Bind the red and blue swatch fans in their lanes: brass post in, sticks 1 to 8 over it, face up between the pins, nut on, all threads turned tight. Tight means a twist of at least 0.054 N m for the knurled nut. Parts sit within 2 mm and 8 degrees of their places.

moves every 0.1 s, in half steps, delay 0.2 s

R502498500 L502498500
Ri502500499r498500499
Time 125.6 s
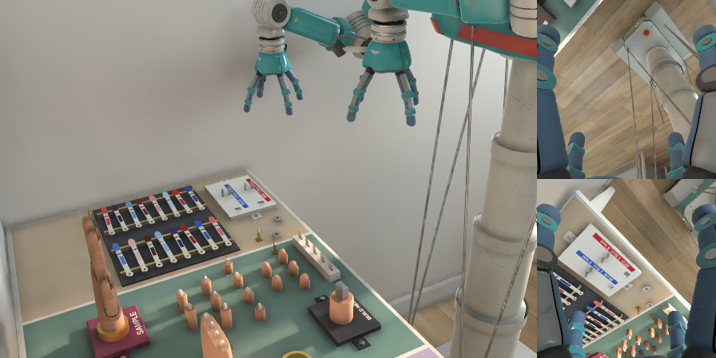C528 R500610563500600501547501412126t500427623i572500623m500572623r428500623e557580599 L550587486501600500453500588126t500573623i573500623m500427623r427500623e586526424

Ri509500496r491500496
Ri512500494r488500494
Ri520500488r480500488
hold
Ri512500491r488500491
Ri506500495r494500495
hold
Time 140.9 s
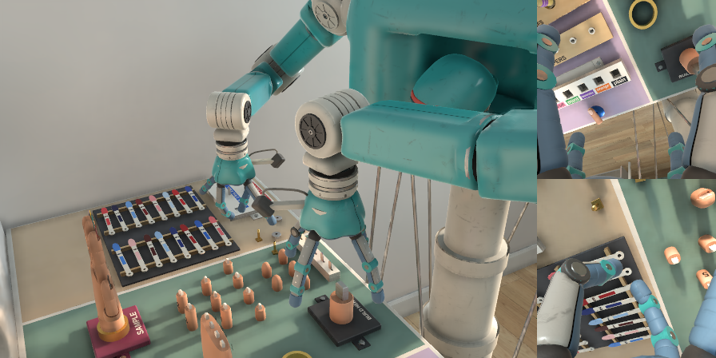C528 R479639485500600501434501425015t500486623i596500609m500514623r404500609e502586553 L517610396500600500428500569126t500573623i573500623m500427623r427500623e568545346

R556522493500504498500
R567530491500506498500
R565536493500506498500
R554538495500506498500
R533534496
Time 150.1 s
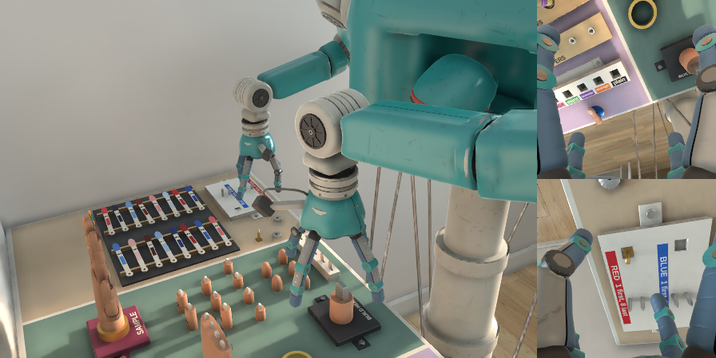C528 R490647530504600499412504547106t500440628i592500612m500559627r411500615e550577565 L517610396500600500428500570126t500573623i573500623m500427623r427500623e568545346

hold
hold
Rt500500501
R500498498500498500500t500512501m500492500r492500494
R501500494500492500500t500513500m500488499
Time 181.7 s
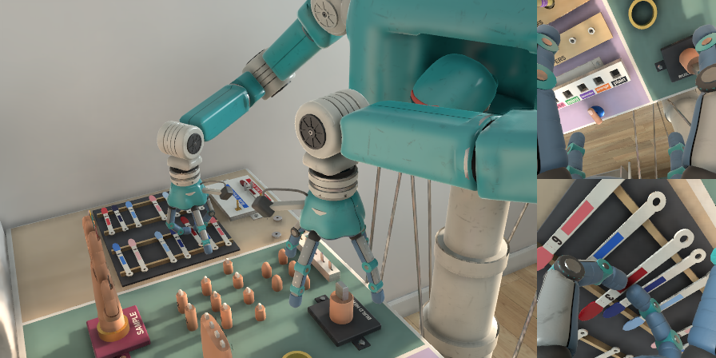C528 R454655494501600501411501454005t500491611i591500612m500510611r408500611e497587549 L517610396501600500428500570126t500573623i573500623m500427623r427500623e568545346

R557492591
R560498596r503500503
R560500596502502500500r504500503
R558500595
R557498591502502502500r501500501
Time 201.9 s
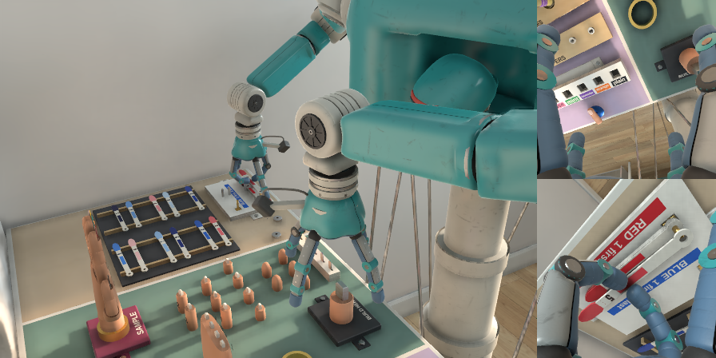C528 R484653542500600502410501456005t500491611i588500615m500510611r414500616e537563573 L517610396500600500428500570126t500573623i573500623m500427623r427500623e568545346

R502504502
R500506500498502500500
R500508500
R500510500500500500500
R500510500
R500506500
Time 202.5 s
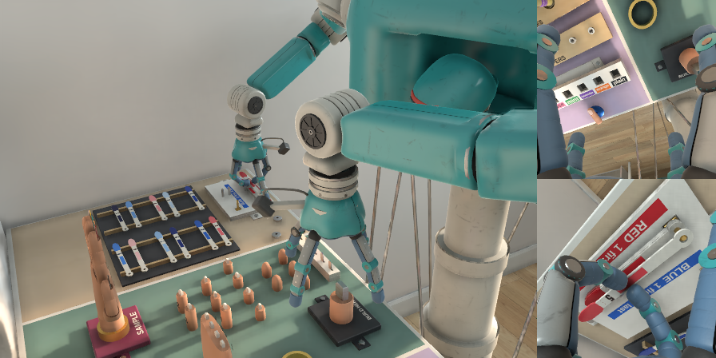C528 R484655543500600501410501457005t500491611i588500615m500510611r414500616e538564573 L517610396500600500428500570126t500573623i573500623m500427623r427500623e568545346

R502504502
hold
R500500500t500502499i502500498m500496497
hold
hold
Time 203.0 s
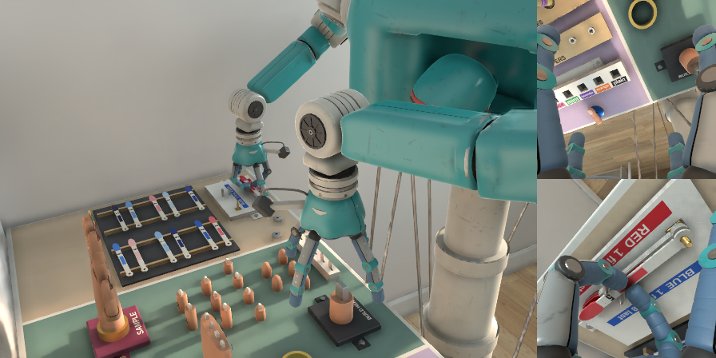C528 R484657543500600502410501457005t500491611i588500615m500510611r414500616e537565572 L517610396500600500428500570126t500573623i573500623m500427623r427500623e568545346

hold
R502500500504500501500
R502504500505500503500
hold
R500500500
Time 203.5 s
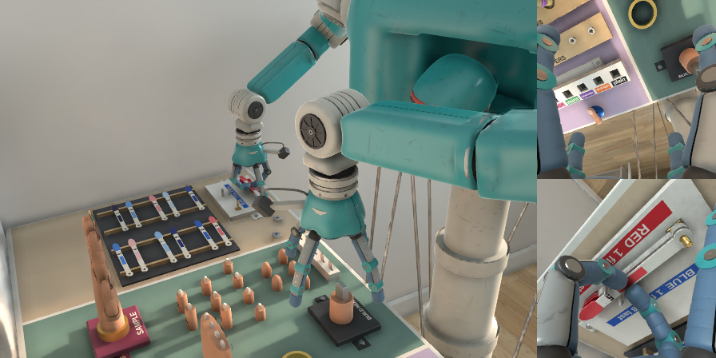C528 R484658543500600504410501457005t500491612i586500617m500510611r414500616e537566572 L517610396500600500428500570126t500573623i573500623m500427623r427500623e568545346

hold
hold
Rt500501499i504500497m500497498
Ri501500499m500499499
Rt500499500i501500500m500501500
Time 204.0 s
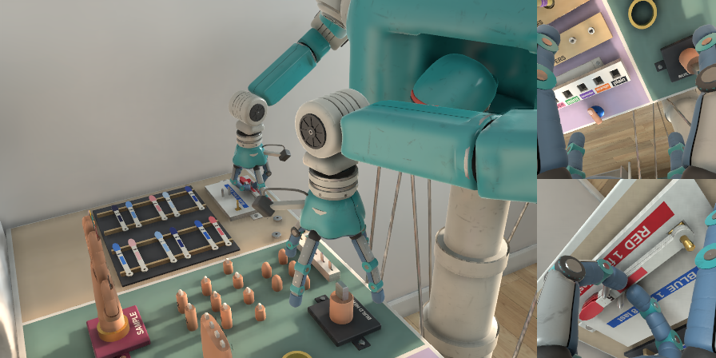C528 R484658543499600504410501457005t500491612i586500617m500510611r414500616e537566572 L517610396500600500428500570126t500573623i573500623m500427623r427500623e568545346

Rt500498500m500503500
Rt500496500i501500499m500504500
Rt500496500i505500497m500503500r496500497
Ri507500495r493500495
Ri508500494r492500494
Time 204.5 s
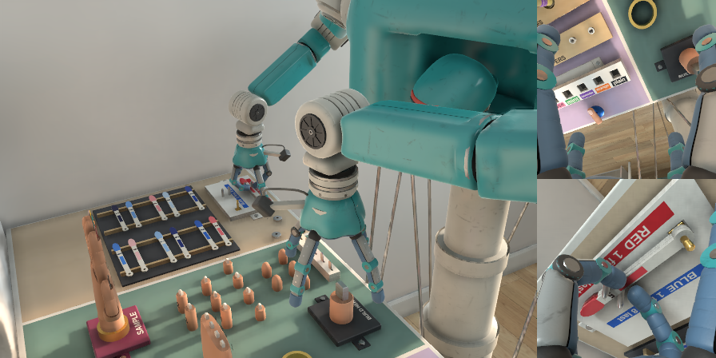C528 R484658543499600504410501457009t500489612i586500617m500512611r414500616e537566572 L517610396500600500428500570126t500573623i573500623m500427623r427500623e568545346

R500494500i504500496r493500495
R500478498i504500497
R498464489i503500497r497500498
R487466463
R474478436498502498500
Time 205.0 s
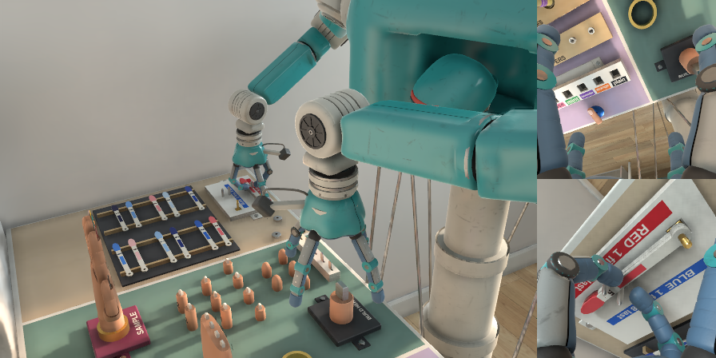C528 R484655542499600504410501457013t500487612i592500612m500513611r405500609e537564573 L517610396500600500428500570126t500573623i573500623m500427623r427500623e568545346

R466488418r499500499
R463494409498502500500
R466498407498502500500
R466498407496502497500
R466498414
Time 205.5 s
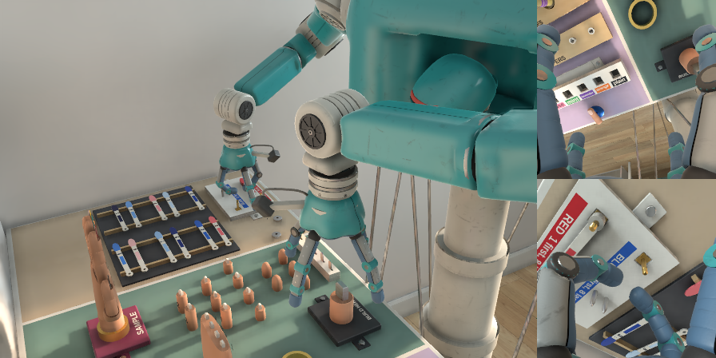C528 R477651525500600503409501458013t500487612i593500612m500513611r405500610e527572569 L517610396500600500428500570126t500573623i573500623m500427623r427500623e568545346

R471500423498502500500
R477510440498502500500
R484520458
R493526476498500500500
R500524492
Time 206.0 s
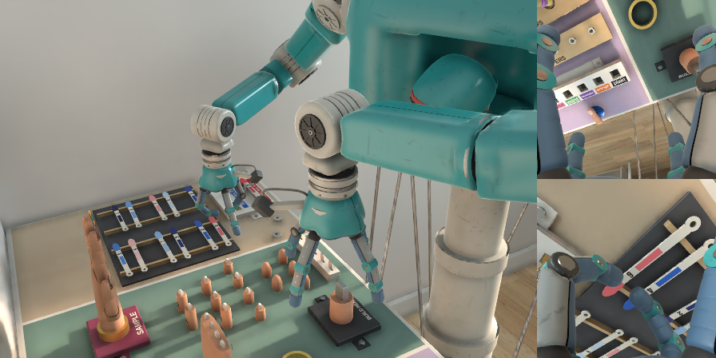C528 R469653503501600502409501460013t500487612i593500612m500513611r405500610e512585558 L517610396500600500428500570126t500573623i573500623m500427623r427500623e568545346

R502514500
hold
hold
hold
R500504502
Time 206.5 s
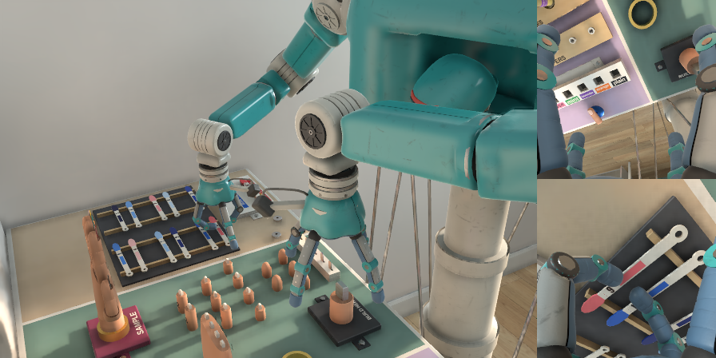C528 R468658500501600501409501460013t500487612i593500612m500513611r405500610e511589555 L517610396500600500428500570126t500573623i573500623m500427623r427500623e568545346

R500510502
R500510500
R500506500
R500502500
R500500500
hold
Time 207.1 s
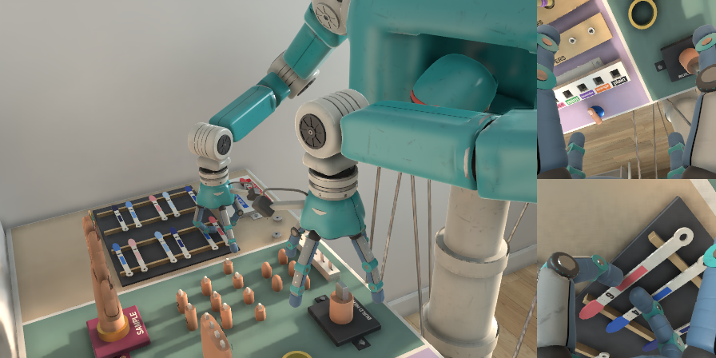C528 R468660500501600501409501460013t500487612i593500612m500513611r405500610e511589555 L517610396500600500428500570126t500573623i573500623m500427623r427500623e568545346

hold
Rt500505499m500496500
Rm500495500
Rt500505500
Rt500505500m500495500
Rt500500499m500499500
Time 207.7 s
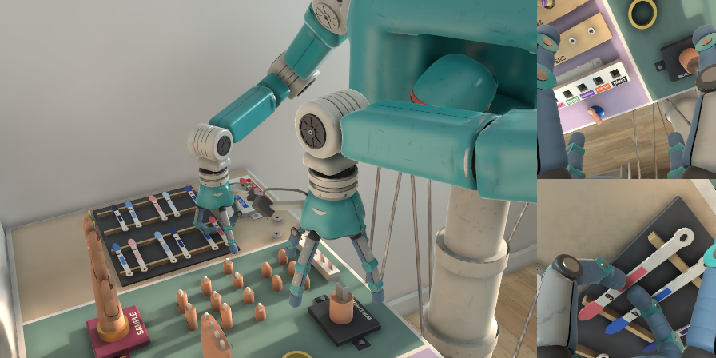C528 R467660500501600501409501460006t500491611i593500612m500510611r405500610e511589554 L517610396500600500428500570126t500573623i573500623m500427623r427500623e568545346

Rt500502498i502500498m500496497r500500499
R500498502i501500499r502500501
R502484502t500503498i499500500m500495497r503500502
R503466505
R507452516e509480518
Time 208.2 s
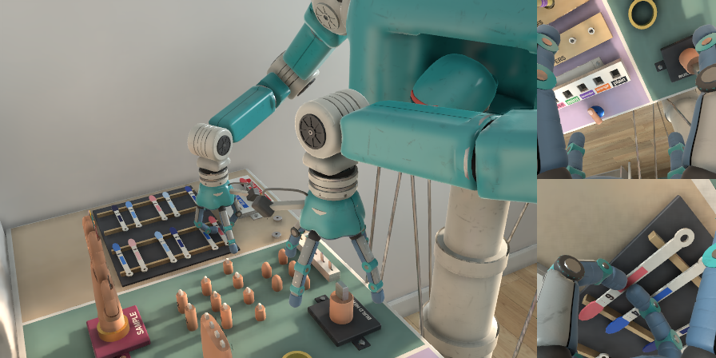C528 R467660500501600501409501460005t500491611i592500613m500509611r408500612e511589554 L517610396501600500428500570126t500573623i573500623m500427623r427500623e568545346

R513450535502498500500i502500499r498500499
R526466564
R537486591502498500500
R542498604502498502500
R540500604502498502500
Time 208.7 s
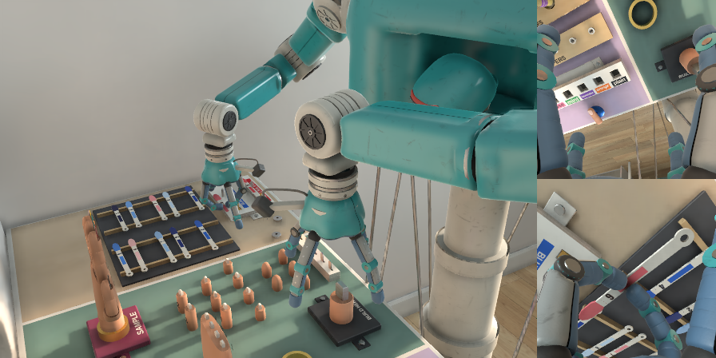C528 R472650511501600502409501459005t500491611i590500614m500509612r410500614e515582562 L517610396501600500428500570126t500573623i573500623m500427623r427500623e568545346

R538498595502498500500i499500500r501500500
R534498586502498500500
R527502571i498500501r502500501
R522506555502500500500i497500502r503500502
R513512535
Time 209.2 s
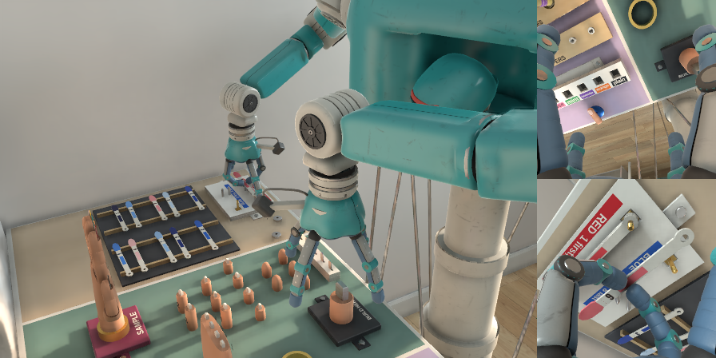C528 R482650536500600503410501457005t500491611i589500614m500509612r411500614e533566572 L517610396501600500428500570126t500573623i573500623m500427623r427500623e568545346

R505514515502500500500
R503510505
hold
hold
hold
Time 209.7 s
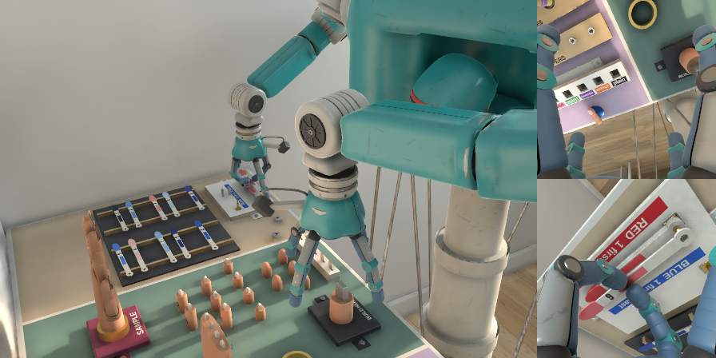C528 R484653543500600504410501457005t500491611i587500616m500509612r413500616e538563573 L517610396500600500428500570126t500573623i573500623m500427623r427500623e568545346

R498500500
R498502500498498500500
R500504500
R500506500
R500508500
R500508500
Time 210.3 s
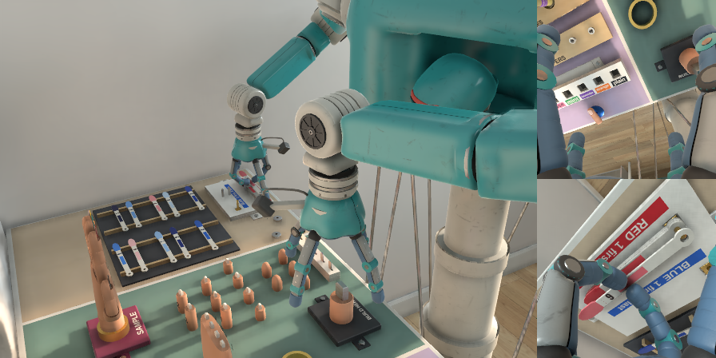C528 R484654543500600503410501456005t500491611i587500616m500509612r413500616e537564573 L517610396500600500428500570126t500573623i573500623m500427623r427500623e568545346

R500508500
R500508500
R502506500
R502502500
hold
